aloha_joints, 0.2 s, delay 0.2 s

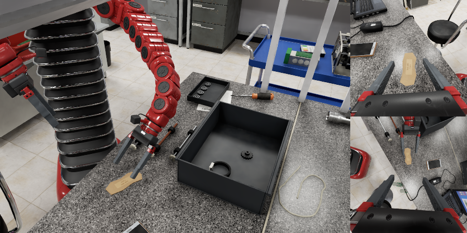R joints 41 24 -35 13 -1 -38 100, 675 -6 283, 17 40 -90, 95 17 26, 80. L joints 59 24 -23 -3 42 -20 82, 705 166 62, 36 -67 -64, -88 -47 0, 80. Torso joints 719. Camera 1351 132 732, -77 24 -59, 30 95 1
[1.023, 0.413, -0.398, -0.049, 0.725, -0.349, 1.435, 1.00, 0.718, 0.412, -0.603, 0.225, -0.016, -0.668, 1.748, 1.00, 0.719]

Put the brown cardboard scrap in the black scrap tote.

[0.946, 0.399, -0.353, -0.033, 0.712, -0.356, 1.435, 0.93, 0.717, 0.412, -0.602, 0.225, -0.014, -0.668, 1.748, 1.00, 0.719]
